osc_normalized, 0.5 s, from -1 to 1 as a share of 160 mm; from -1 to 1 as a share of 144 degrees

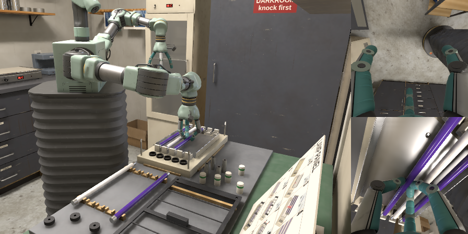R 482 -217 918, 0 1 -100, -83 55 0, 8, tips 0 -19 145, 3 7 145, -7 6 142. L 393 377 1141, 0 0 -100, 0 -100 0, 142, tips 0 82 147, 71 -41 147, -71 -41 147. Base. Camera 308 -1301 1359, 10 95 -30, 99 -10 2

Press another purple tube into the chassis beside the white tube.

[-0.059, -0.051, 0.162, 0.000, 0.000, 0.000, 0.54, 0.000, -0.159, 0.083, 0.271, 0.142, 0.138, -0.206, 0.119, 0.123, 0.000, 0.000, 0.000, 0.000, 0.000, 0.000, -1.00, 0.000, 0.000, 0.000, 0.000, 0.000, 0.000, 0.000, 0.000, 0.000, 0.000, 0.000, 0.000]
